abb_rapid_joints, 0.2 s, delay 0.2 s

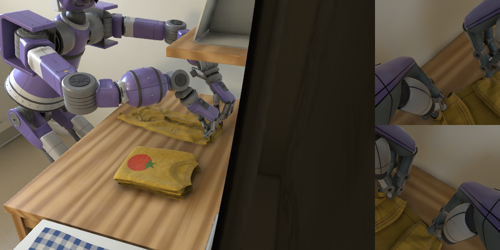R joints 108 27 -79 81 54 -61 53, 657 -34 47, -3 16 -99, 99 15 -1, 0, tips 14 50 122, 22 48 125, 5 47 124, -13 47 122. L joints 118 31 -96 77 71 -46 42, 669 71 46, -5 -15 -99, -97 26 1, 0, tips 19 -47 124, 22 -56 127, 6 -42 122, -13 -47 122. Torso joints 326. Base. Camera 940 -932 592, -32 81 -49, 92 39 3
T_ROB_R: MoveAbsJ [107.6,26.8,-79.1,81.3,53.7,-60.5,53.3], vmax, fine, tool0;
T_ROB_R: g_MoveTo 0.0;
T_ROB_R: Set_thumb [14.1,49.8,122.1];
T_ROB_R: Set_index [21.7,47.9,124.9];
T_ROB_R: Set_middle [4.7,47.1,124.2];
T_ROB_R: Set_ring [-12.8,46.8,121.9];
T_ROB_L: MoveAbsJ [118.3,30.9,-95.7,77.0,71.3,-46.3,42.4], vmax, fine, tool0;
T_ROB_L: g_MoveTo 0.0;
T_ROB_L: Set_thumb [19.1,-47.2,124.1];
T_ROB_L: Set_index [22.1,-55.6,127.1];
T_ROB_L: Set_middle [6.0,-41.9,122.0];
T_ROB_L: Set_ring [-12.9,-46.7,121.7];
Set_torso [325.7];
Set_base [0.0,0.0,0.0];

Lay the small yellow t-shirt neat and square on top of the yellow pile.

T_ROB_R: MoveAbsJ [109.7,27.7,-80.3,83.3,54.6,-61.2,54.8], vmax, fine, tool0;
T_ROB_R: Set_thumb [15.1,42.8,124.1];
T_ROB_R: Set_index [20.7,49.9,124.9];
T_ROB_R: Set_middle [3.7,50.1,125.2];
T_ROB_R: Set_ring [-12.8,50.8,122.0];
T_ROB_L: MoveAbsJ [119.5,31.9,-95.4,79.4,70.6,-47.5,43.8], vmax, fine, tool0;
T_ROB_L: Set_thumb [20.2,-82.2,103.6];
T_ROB_L: Set_index [19.1,-28.7,114.5];
T_ROB_L: Set_middle [4.6,-38.2,119.4];
T_ROB_L: Set_ring [-12.9,-47.4,121.6];
Set_torso [324.5];
